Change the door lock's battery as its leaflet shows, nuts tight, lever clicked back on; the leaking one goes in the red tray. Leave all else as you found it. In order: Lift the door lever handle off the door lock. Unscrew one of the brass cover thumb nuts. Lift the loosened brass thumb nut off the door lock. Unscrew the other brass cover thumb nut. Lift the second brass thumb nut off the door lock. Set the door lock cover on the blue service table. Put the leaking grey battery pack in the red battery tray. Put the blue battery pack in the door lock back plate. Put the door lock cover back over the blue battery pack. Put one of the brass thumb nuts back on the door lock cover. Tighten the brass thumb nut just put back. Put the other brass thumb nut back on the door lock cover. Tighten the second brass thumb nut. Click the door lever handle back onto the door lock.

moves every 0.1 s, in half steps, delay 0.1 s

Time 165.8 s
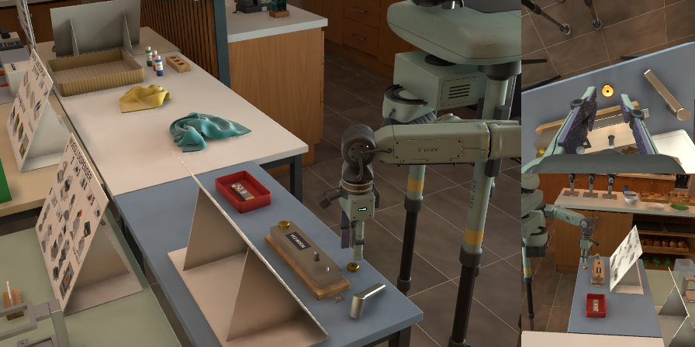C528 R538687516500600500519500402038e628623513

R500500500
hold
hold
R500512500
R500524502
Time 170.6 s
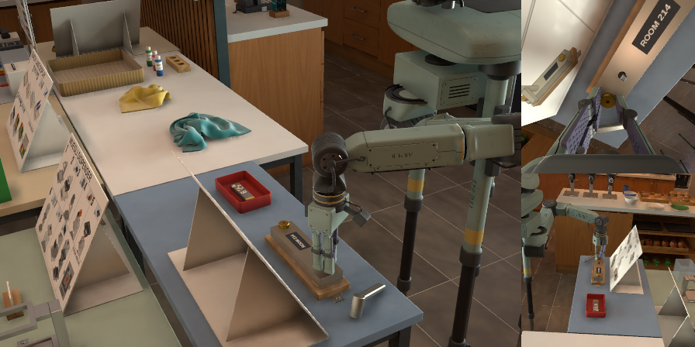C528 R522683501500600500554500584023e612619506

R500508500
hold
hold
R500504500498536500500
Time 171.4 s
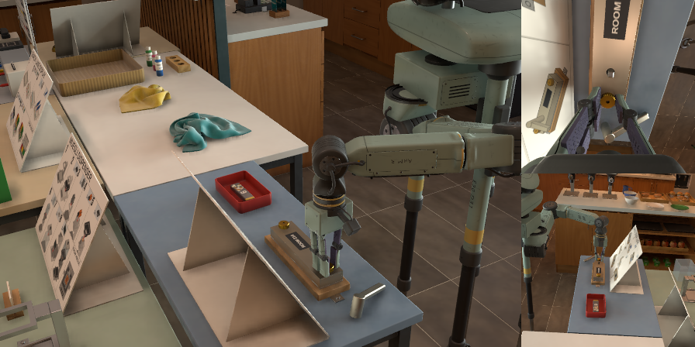C528 R522684501500600500594500533023e612624504

R500504500500622498500
R500504500500622500500
R500504500500620500500
R500504500500620500500
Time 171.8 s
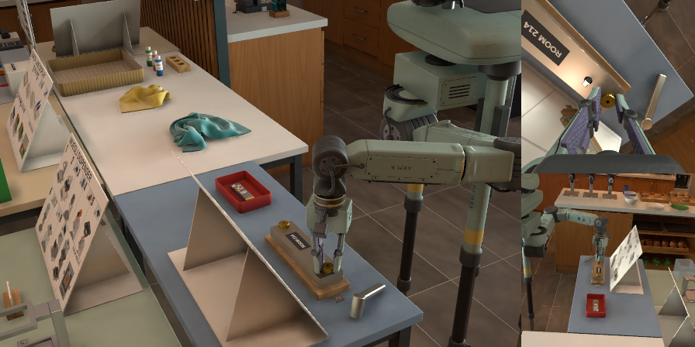C528 R522684501500600500586500448023e612632502

R498504500500620498500e495540489
R498504500500622498500
R500504500500620500500e498512498
R500504500500622500500e504492503
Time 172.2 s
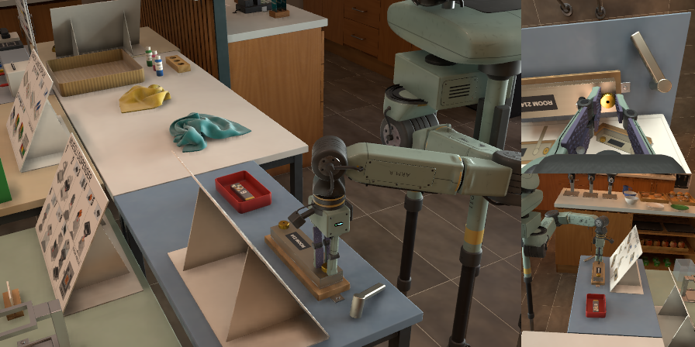C528 R522684500500600500515500401023e611637501

R500504502500620500500
R500504502500620498500
R500504502500624498500e500492502
R500504502500624498500
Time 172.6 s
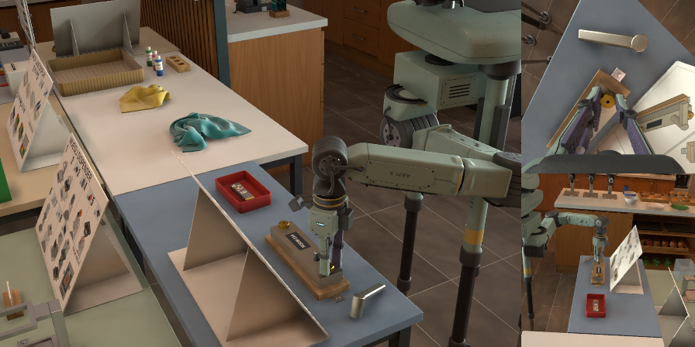C528 R522684500500600499435499424023e611637501

R500506502500622498500
R500506502500624498500e500498500
R500506502502622498500e502486502
R502506502502620498500
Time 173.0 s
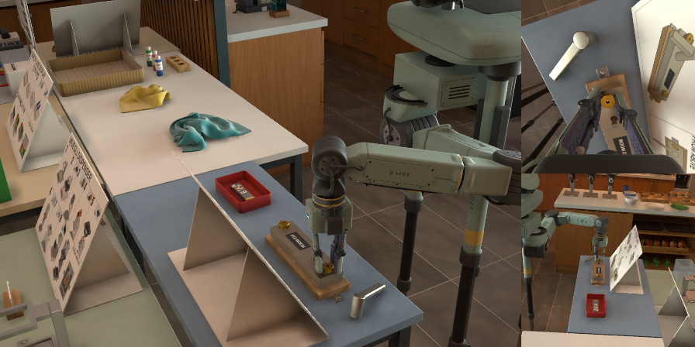C528 R521684500500600499400500503023e611636501

R502506500500620498500e498512498
R502506500500624498500e502498500
R502506500500620498500
R502506500500604498500
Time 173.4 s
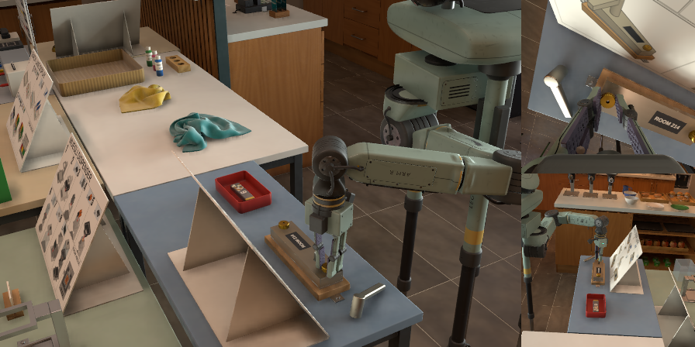C528 R521684501499600500438500578023e611637501

R502504500500582498500
R502504500500550498500
hold
hold
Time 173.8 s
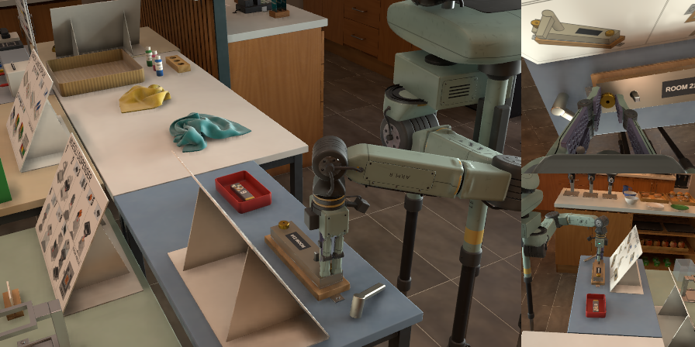C528 R521684501500600500472500596023e611640500

hold
R502506500500502500510
hold
R500502500
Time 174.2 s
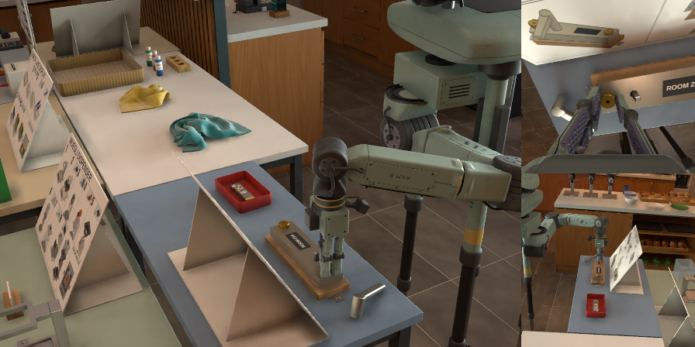C528 R522685501499600500473500596031e611640500

hold
R500500500500480498500
R500500500500446498500e502480502
R500500500500418500500
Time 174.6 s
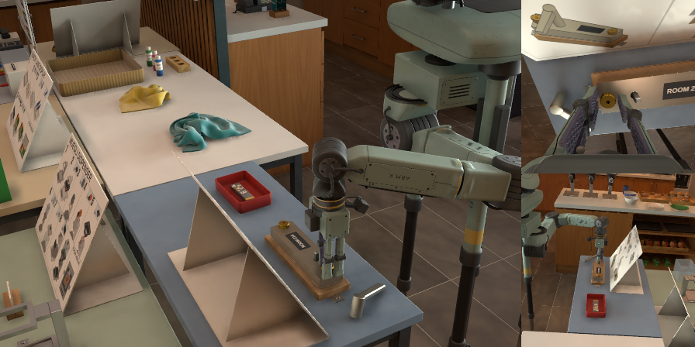C528 R522685501500600500456500590033e611639500

R500498500498398500500
R500498500500388500500
R500500500500386502500
R500500498500388502500
